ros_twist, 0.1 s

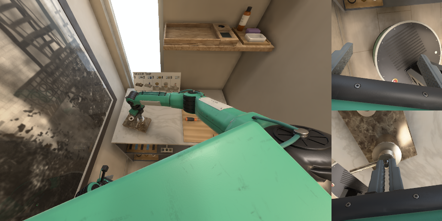R 642 -29 871, 0 -1 -100, 58 -81 1, 8. L 279 200 830, 18 -35 -92, -66 -74 15, 110. Base. Head -23 54. Camera 121 -28 1622, 53 -22 -81, -39 -92 0

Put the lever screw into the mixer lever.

right_twist: {linear: {x: 0.002, y: -0.006, z: -0.018}, angular: {x: 0.00, y: 0.00, z: 0.00}}
right_gripper: {position: 0.000}
left_twist: {linear: {x: 0.000, y: 0.000, z: 0.000}, angular: {x: 0.00, y: 0.00, z: 0.00}}
left_gripper: {position: 0.110}
cmd_vel: {linear: {x: 0.000, y: 0.000}, angular: {z: 0.00}}
head: {pan: 0.00, tilt: 0.00}
